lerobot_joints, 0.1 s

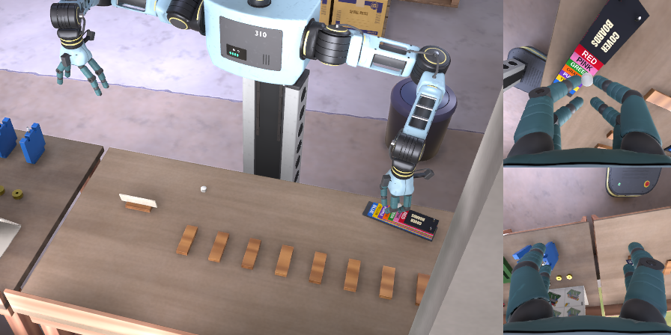R joints 153 85 -135 109 -79 105 114, 388 -413 265, 0 0 -100, 0 100 0, 112, tips 19 -66 131, 19 66 131, -19 66 131, -19 -66 131. L joints 108 107 -117 108 -97 82 35, 326 518 78, 1 -1 -100, 84 54 0, 14, tips 19 15 131, 19 -15 130, -19 -13 130, -19 13 130. Torso joints 702. Base. Camera 1492 582 1352, -64 -27 -72, -39 92 0
{"right_j1.pos": 153.0, "right_j2.pos": 84.6, "right_j3.pos": -135.0, "right_j4.pos": 109.3, "right_j5.pos": -79.1, "right_j6.pos": 105.1, "right_j7.pos": 114.0, "right_grip.pos": 100, "right_thumb_x.pos": 18.6, "right_thumb_y.pos": -65.8, "right_thumb_z.pos": 131.2, "right_index_x.pos": 18.6, "right_index_y.pos": 65.7, "right_index_z.pos": 131.2, "right_middle_x.pos": -18.6, "right_middle_y.pos": 65.7, "right_middle_z.pos": 131.2, "right_ring_x.pos": -18.6, "right_ring_y.pos": -65.7, "right_ring_z.pos": 131.2, "left_j1.pos": 108.4, "left_j2.pos": 106.9, "left_j3.pos": -116.9, "left_j4.pos": 107.5, "left_j5.pos": -97.1, "left_j6.pos": 82.5, "left_j7.pos": 35.1, "left_grip.pos": 13, "left_thumb_x.pos": 18.6, "left_thumb_y.pos": 15.0, "left_thumb_z.pos": 130.7, "left_index_x.pos": 18.6, "left_index_y.pos": -15.2, "left_index_z.pos": 130.4, "left_middle_x.pos": -18.6, "left_middle_y.pos": -13.3, "left_middle_z.pos": 130.3, "left_ring_x.pos": -18.6, "left_ring_y.pos": 12.9, "left_ring_z.pos": 130.0, "t1.pos": 702.0, "forward.pos": 0.0, "left.pos": 0.0, "turn_left.pos": 0.0}

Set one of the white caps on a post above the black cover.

{"right_j1.pos": 153.0, "right_j2.pos": 84.6, "right_j3.pos": -135.0, "right_j4.pos": 109.4, "right_j5.pos": -79.2, "right_j6.pos": 105.1, "right_j7.pos": 114.0, "right_grip.pos": 100, "right_thumb_x.pos": 18.6, "right_thumb_y.pos": -65.8, "right_thumb_z.pos": 131.2, "right_index_x.pos": 18.6, "right_index_y.pos": 65.7, "right_index_z.pos": 131.2, "right_middle_x.pos": -18.6, "right_middle_y.pos": 65.7, "right_middle_z.pos": 131.2, "right_ring_x.pos": -18.6, "right_ring_y.pos": -65.7, "right_ring_z.pos": 131.2, "left_j1.pos": 107.9, "left_j2.pos": 106.1, "left_j3.pos": -116.4, "left_j4.pos": 94.7, "left_j5.pos": -95.6, "left_j6.pos": 81.1, "left_j7.pos": 23.0, "left_grip.pos": 9, "left_thumb_x.pos": 18.6, "left_thumb_y.pos": 14.0, "left_thumb_z.pos": 130.7, "left_index_x.pos": 18.6, "left_index_y.pos": -12.9, "left_index_z.pos": 129.8, "left_middle_x.pos": -18.6, "left_middle_y.pos": -12.8, "left_middle_z.pos": 129.8, "left_ring_x.pos": -18.6, "left_ring_y.pos": 12.7, "left_ring_z.pos": 130.0, "t1.pos": 702.1, "forward.pos": 0.1, "left.pos": 0.1, "turn_left.pos": 0.0}
